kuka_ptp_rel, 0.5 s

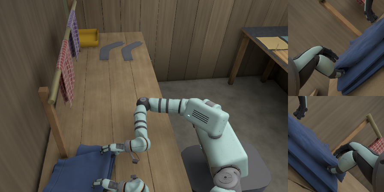R joints 95 46 -73 112 41 -111 128, 659 -61 869, 64 -6 -77, 76 -7 64, 37, tips 13 14 104, 18 64 105, 4 64 106. L joints 92 65 -73 110 22 -56 104, 693 116 867, 61 -19 -77, -74 22 -64, 38, tips 13 -14 104, 18 -65 105, 3 -64 105. Torso joints 90. Base. Camera 589 648 1893, -12 -74 -66, -99 13 4

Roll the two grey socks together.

R: PTP_REL {A1 0.14, A2 0.03, A3 0.28, A4 0.06, A5 0.31, A6 -0.13, A7 -0.21}
R: GRIP(36.3)
L: PTP_REL {A1 0.06, A2 0.18, A3 0.04, A4 0.12, A5 0.15, A6 0.05, A7 -0.09}
L: GRIP(36.4)
L: SET_thumb({thumb_x -0.3, thumb_y -1.0, thumb_z -0.2})
